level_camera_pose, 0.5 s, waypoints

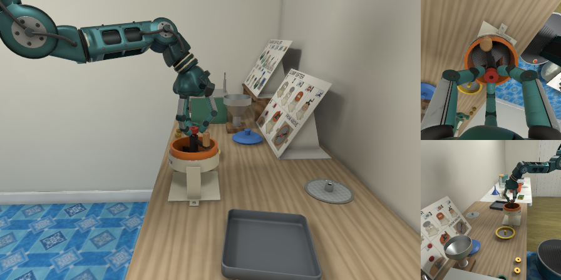R -46 233 688, 0 100 0, -100 0 1, 27, tips 0 -22 151, 20 11 152, -18 11 151. Base. Camera 412, 0 36 93, 100 0 0
R488558422500600500400500501027t500500500i500500500m500500500 B500500500

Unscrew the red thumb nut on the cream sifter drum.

R489558422500600500456500590029t500500501i501500500m499501501
